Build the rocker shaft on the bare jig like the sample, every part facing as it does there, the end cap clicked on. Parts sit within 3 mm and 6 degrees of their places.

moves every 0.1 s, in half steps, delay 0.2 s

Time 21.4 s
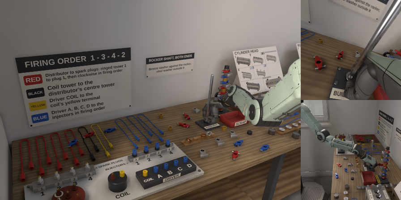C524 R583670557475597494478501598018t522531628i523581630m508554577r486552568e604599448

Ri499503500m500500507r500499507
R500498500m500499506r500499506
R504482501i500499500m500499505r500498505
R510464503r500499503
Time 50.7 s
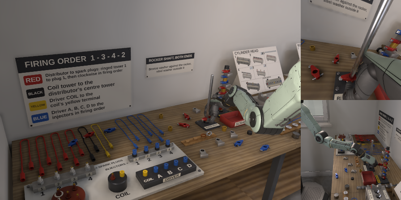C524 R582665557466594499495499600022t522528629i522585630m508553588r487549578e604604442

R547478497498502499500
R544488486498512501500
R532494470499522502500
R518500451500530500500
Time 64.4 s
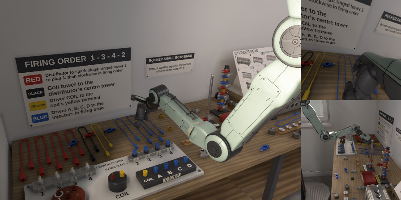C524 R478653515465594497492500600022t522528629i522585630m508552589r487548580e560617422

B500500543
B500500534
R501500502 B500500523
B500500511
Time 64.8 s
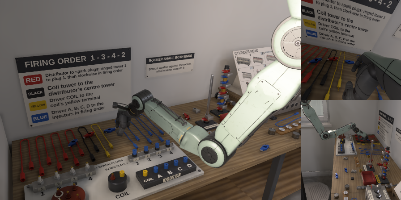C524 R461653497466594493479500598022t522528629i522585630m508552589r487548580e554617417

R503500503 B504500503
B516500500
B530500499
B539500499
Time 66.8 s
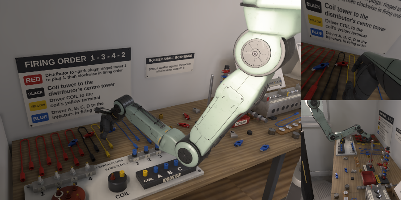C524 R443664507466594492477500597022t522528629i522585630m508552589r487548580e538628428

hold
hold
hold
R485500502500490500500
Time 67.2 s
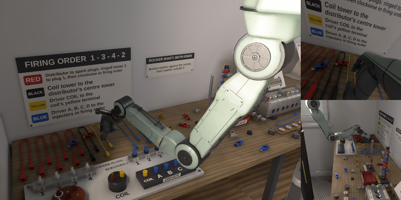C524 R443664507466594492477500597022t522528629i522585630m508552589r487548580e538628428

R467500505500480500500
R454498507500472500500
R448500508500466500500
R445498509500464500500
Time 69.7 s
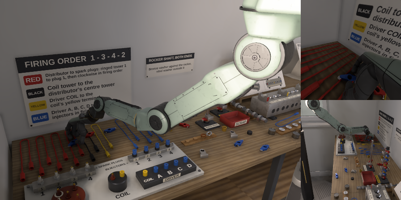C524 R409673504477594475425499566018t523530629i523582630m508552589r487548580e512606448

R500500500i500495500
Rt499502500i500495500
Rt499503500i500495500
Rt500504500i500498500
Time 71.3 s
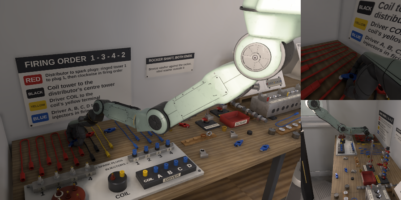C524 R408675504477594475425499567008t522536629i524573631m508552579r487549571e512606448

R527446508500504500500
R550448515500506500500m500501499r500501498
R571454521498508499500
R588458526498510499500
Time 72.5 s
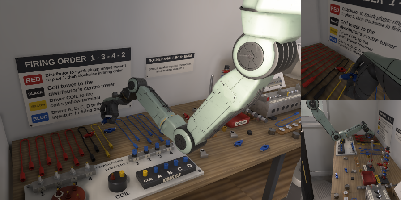C524 R453647517472594480439498579008t522536629i524573631m508554576r487551567e540624442

R598458529498510499500
R595458530498510499500
R597460531499510498500
R598460529499510498500
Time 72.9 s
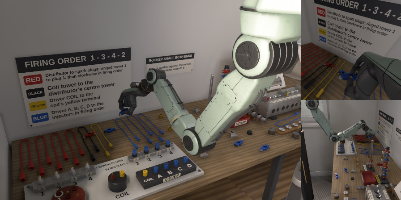C524 R475638524470594482447499585008t522536629i524573631m508554576r487551567e548625443

R598460529498512499500
R597458531500512500500
R597458531501512498500
R597458531499512498500
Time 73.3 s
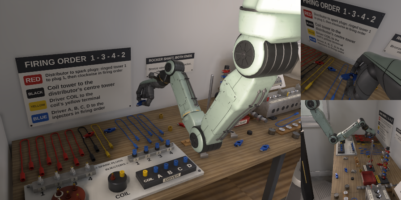C524 R496629530468594485455499589008t522536629i524573631m508554576r487551567e555625447

R597458531498510499500
R598458529500510500500
R598458529501512498500
R596458528499512498500
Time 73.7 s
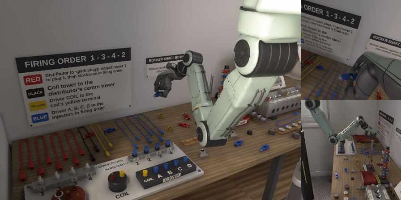C524 R517619537467594488462499593008t522536629i524573631m508554576r487551567e562622453

R595458530498512499500
R595460530500512500500
R598460529501512498500
R598462529501510498500
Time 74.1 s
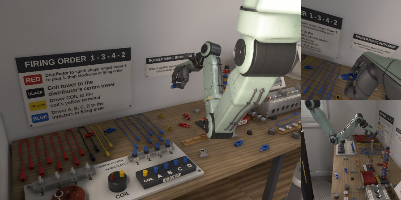C524 R539610544466594491471499596008t522536629i524573631m508554576r487551567e571617460

R595464530500510500500
R597468531500512500500
R597472531501512498500
R593476529501510498500
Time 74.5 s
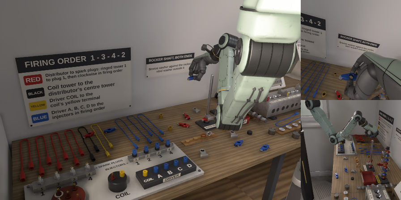C524 R560602550466594493479499598008t522536629i524573631m508554576r487551567e582611467

R578482527500510500500
R555488520500508500500
R530494511501504498500
R512498503
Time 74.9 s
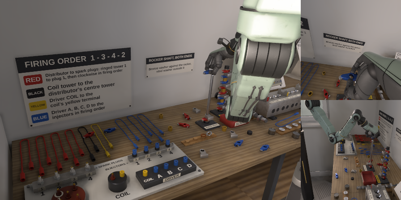C524 R579597557465594496487500599008t522536629i524573631m508554576r487551567e590605471

hold
hold
hold
hold
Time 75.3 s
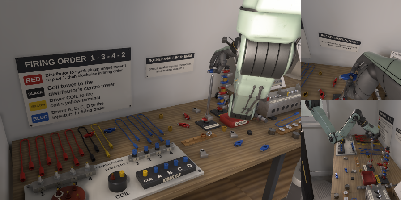C524 R582597558466594496488499599008t522536629i524573631m508554576r487551567e591605472

hold
hold
hold
R501500498
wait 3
R498510499499500502500
R499524498499498502500
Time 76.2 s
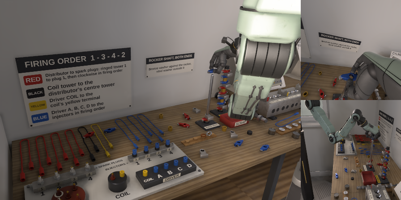C524 R582597558466594496488499599008t522536629i524573631m508554576r487551567e591605471

R499528498
R500526500
R500532500
R501542498
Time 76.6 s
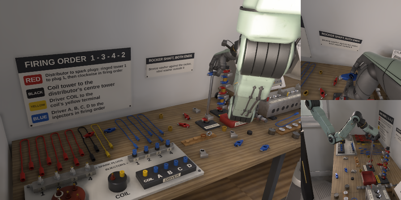C524 R582602557465594496487499599008t522536629i524573631m508554576r487551567e590607469

R501556498
R501574498
R501584498
R501588498
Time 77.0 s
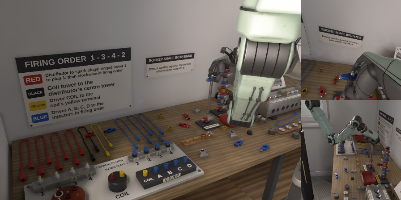C524 R582613557465594496487500599008t522536629i524573631m508554576r487551567e589613464

R501590498
R501590498
R501590498
R501588498
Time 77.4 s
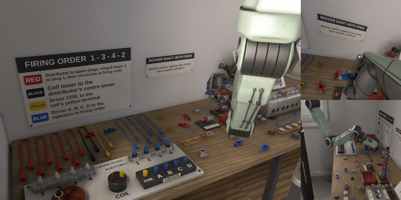C524 R582632557465594496487500599008t523536629i524573631m508554576r487551567e586619456

R501586498
R501580498t500504498i501494497
R501562498t500501499i500498499
R499542498t500499500i500501500
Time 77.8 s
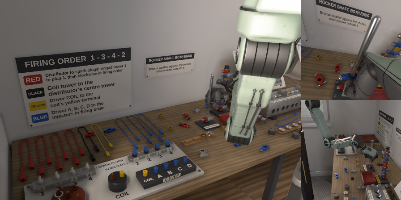C524 R582651557465593495487500599008t523536629i524573631m508554576r487551567e585622451

R501520498
R500506500t500499500
R500500500t500498500i500500499
Rt500496500i499503500
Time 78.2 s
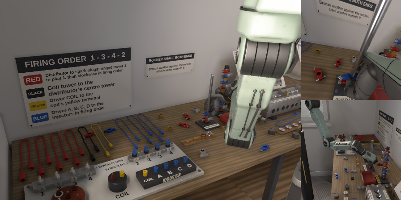C524 R582659557465594496487500599010t522535629i524575631m508554576r487551567e584623450

Rt500492501i499509499m500499504r500499504
Rt500493501i499510499m500499508r500497507
Rt500497500i499506500m500498509r500497508
Rm500500507r500499507
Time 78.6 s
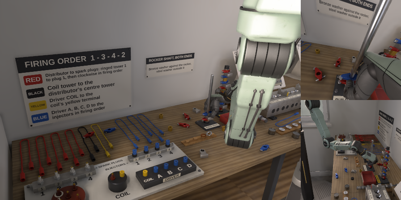C524 R582659557465594496487500599019t522529629i523581630m508553578r487550569e584623450

R502496501t500502499i500499500m499500506r500500506
R506478500t500503499i500498499
R514460502t500501500i500499500
R532462503
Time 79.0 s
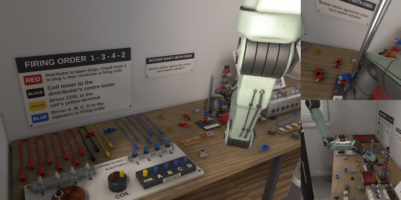C524 R582658557465594496487500599021t522528629i522585630m508552588r487548578e585623450

R548474499
R545478482
R531474459
R512470431
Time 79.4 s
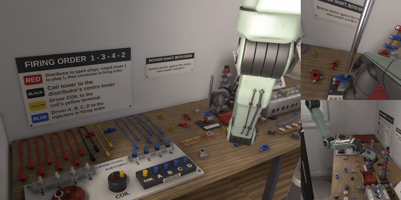C524 R590651557465594496487499599020t522529629i522584631m507552589r487548579e589621452

R496468413
R480476413
R466486423498500501500
R454502449
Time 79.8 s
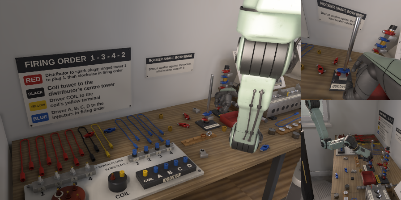C524 R592644542465594497488499599020t522529629i522584631m507552589r487548579e586627440

R441514474498500499500
R423526494498502499500
R408532507
R403536511
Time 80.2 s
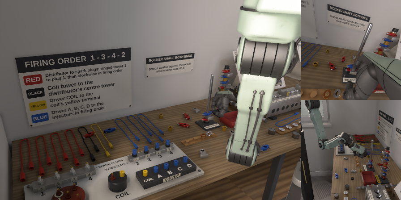C524 R581645532466594497489499599020t522529629i522584631m507552589r487548579e580631432

R404536514500502500500
R403536518500504500500
R405536520502504501500
R411534520
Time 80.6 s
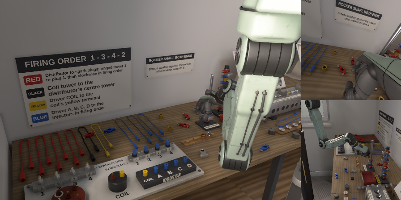C524 R560653535466594496490501599020t522529629i522584631m507552589r487548579e573633428

R420532516502502501500
R440522512
R462514508
R482506505502502501500
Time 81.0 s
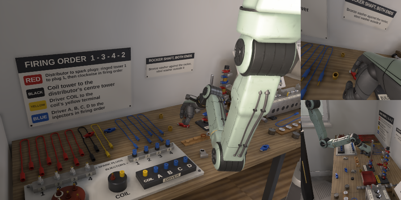C524 R541661539466594497492500600020t522529629i522584631m507552589r487548579e568633428

hold
hold
hold
hold
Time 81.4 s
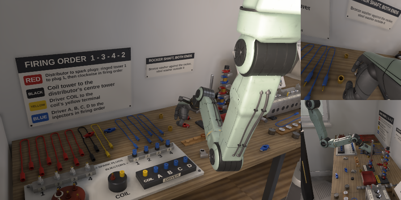C524 R537662539466594498493500600020t522529629i522584631m507552589r487548579e567633428

R485516500
R471530498
R468538497498500499500
R471536498t500501500i500498500
R478534498t500504500i501495500
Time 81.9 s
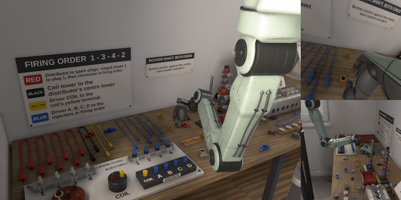C524 R533666539466594498492500600020t522529629i522584631m507552589r487548579e566633427

R488528497i501495500
R494516498t500504500i501495500
Ri500495500
Rt500502500i500495500
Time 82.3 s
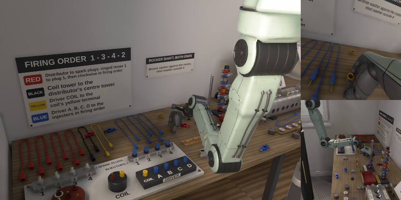C524 R529673539466594497492500600015t522532629i523579631m507552589r487548579e566633426

Rt500502500i501495500
Rt500503500i501495500
Rt500499499i500499499
Rt500502498i500497498m500500499r500500499
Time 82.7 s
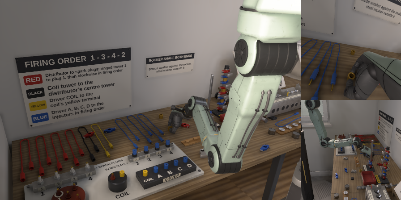C524 R529673539466594497492500600009t522535629i524574631m507552589r487548579e566633426

Rt501505498i501495497m501500496r500500496
R500496500t501507498i501494497
R502472501m500500496r500500496
R505446504t500507498i501492497m500500496r500500497
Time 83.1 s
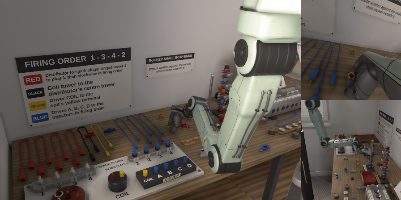C524 R529673539466594497492500600008t523536628i524573630m508552586r487548576e566633426

R514426508m500500496r500500497
R525412516m500500496r500501497
R533404522m500500496r500501497
R537404523499502502500
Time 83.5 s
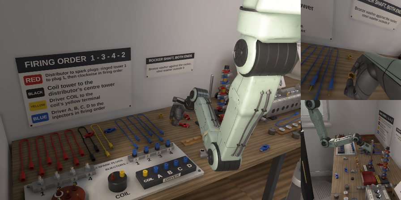C524 R532658541466594498493500600007t523536628i524573631m508552581r487549572e566632431

R537402523m500500497r500501497
R539402524
R539402524m500501498r500501498
R539404524
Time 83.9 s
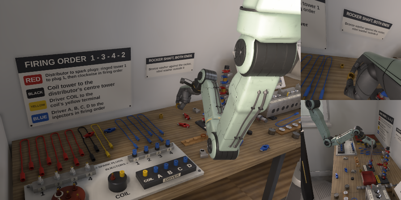C524 R541636546465594498494500600007t523536629i524573631m508552577r487550569e568628443

R543406525498502499500m500502499r500502499
R547408524
R556412521500504500500
R567420520501506498500
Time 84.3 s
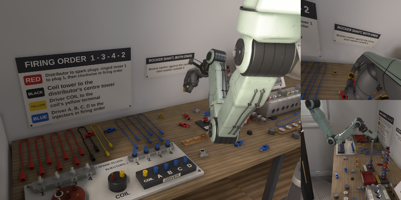C524 R550615551465594498495500600008t523536629i524573631m508554576r487552568e572619458

R577430521501506498500
R584442518500506500500
R588460513500508500500
R585472510500508500500
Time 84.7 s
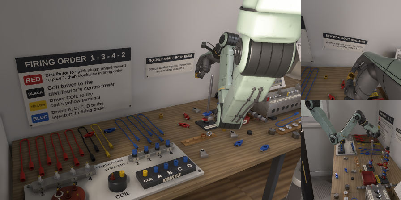C524 R567600556466594500500500600008t523536629i524573631m508554576r487552568e581611468

R565486506500506500500
R543494504500504500500
R518498501
hold
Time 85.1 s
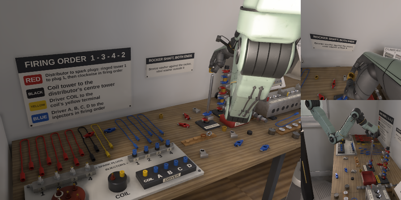C524 R581596557465594502504500600008t523536629i524573631m508554576r487552568e589607470

hold
R500500500
hold
hold
hold
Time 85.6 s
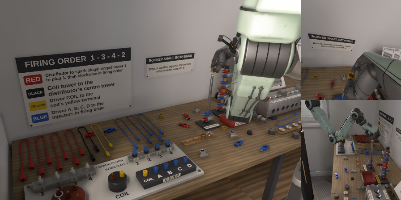C524 R582596557465594502504500600008t523536629i524573631m508554576r487552568e589607470

R499512498
R501526498
R500530500
R500530500
